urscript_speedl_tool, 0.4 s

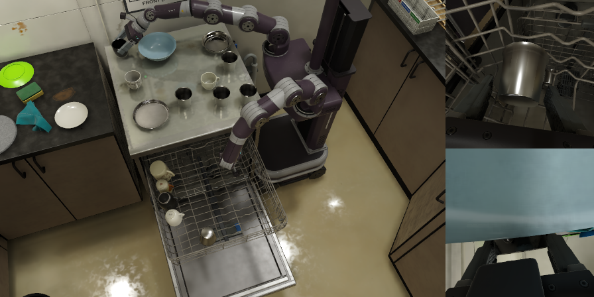R -487 1332 1392, -75 62 -25, 32 0 -95, 70. L 40 1660 1014, 10 73 67, -98 19 -7, 76. Base. Camera 2241, 0 85 53, 100 0 0

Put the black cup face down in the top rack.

speedl(in_tool([-0.080, 0.009, -0.059, -0.04, -0.07, 0.05]), a=5) # right
rq_move(91) # right
speedl(in_tool([-0.002, 0.001, -0.169, -0.04, -0.02, 0.04]), a=5) # left
rq_move(158) # left
set_base([0.000, 0.000, 0.000])
